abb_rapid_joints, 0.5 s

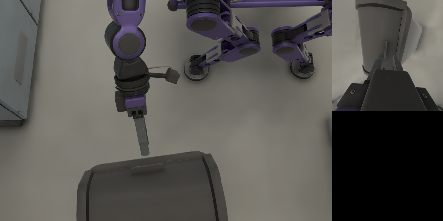R joints -26 105 46 55 -13 12 15, 364 580 490, -10 66 -75, 9 -74 -66, 30. Torso joints 49. Camera 303 755 1246, 2 -32 -95, -100 1 -2
MoveAbsJ [-25.8,105.5,46.5,54.9,-12.8,12.3,14.7], vmax, fine, tool0;
g_MoveTo 29.7;
Set_torso [49.5];

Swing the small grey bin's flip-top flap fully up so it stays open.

MoveAbsJ [-25.7,107.6,48.5,52.6,-13.3,13.1,12.8], vmax, fine, tool0;
g_MoveTo 24.7;
